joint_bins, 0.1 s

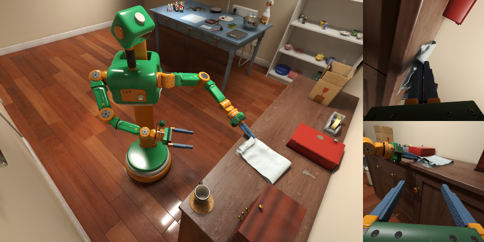R joints 64 -13 -94 60 1 10 -115, 349 302 830, 9 99 -11, 100 -9 0, 80. L joints 112 118 -126 81 -114 -6 137, 331 624 828, 83 51 -22, -11 55 83, 2. Torso joints 633. Camera 908 200 1554, -69 6 -72, 4 100 5

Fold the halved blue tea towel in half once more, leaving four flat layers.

128 128 128 128 128 128 128 255 114 123 128 123 130 115 145 0 128
